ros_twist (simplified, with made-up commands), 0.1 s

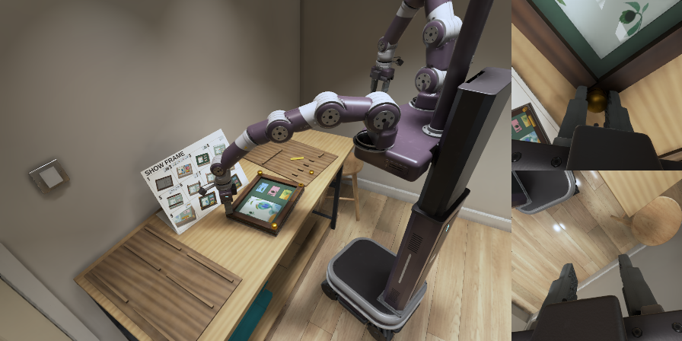R 314 -267 317, 1 0 -100, 98 -18 1, 50. L 426 591 59, 0 0 -100, -89 46 0, 24. Base. Camera -336 969 870, 65 -46 -60, -63 -77 -9

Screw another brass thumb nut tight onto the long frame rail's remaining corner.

right_twist: {linear: {x: 0.000, y: 0.000, z: 0.000}, angular: {x: 0.00, y: 0.00, z: 0.00}}
right_gripper: {position: 0.050}
left_twist: {linear: {x: 0.000, y: 0.000, z: 0.009}, angular: {x: 0.00, y: 0.00, z: 0.00}}
left_gripper: {position: 0.039}
cmd_vel: {linear: {x: 0.000, y: 0.000}, angular: {z: 0.00}}
